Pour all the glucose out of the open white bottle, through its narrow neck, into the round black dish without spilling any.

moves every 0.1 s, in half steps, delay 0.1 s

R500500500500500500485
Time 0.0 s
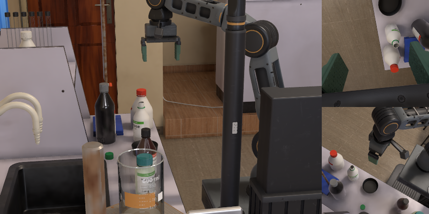C518 R499602672501600500401501487094e570577631

R501504502497504503500
R502512505493508508500
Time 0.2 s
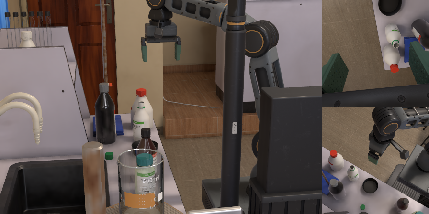C518 R499603672500600499401500488094e570577631

R504524509487516515500
R506534513481524522500
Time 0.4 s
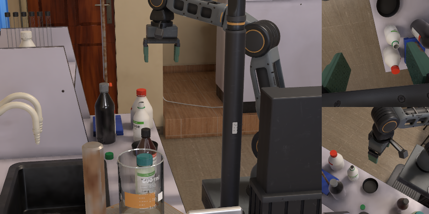C518 R500605673494600495400494494079e572576631

R508544518475532527500
R509552525469538534500
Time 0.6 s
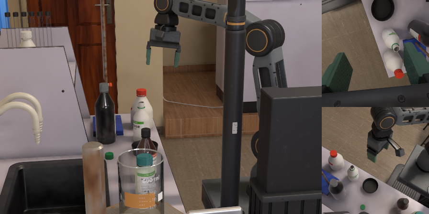C518 R500610674483598487401484507079e575576630

R508558527465542535500
R509556529464544536500
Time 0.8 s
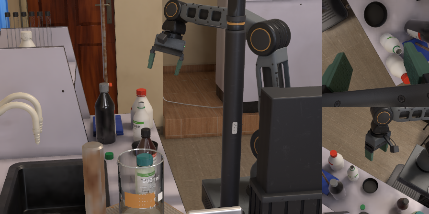C518 R501617677467592478407473526079e578575629

R508554532464544536500
R507554534463544534500
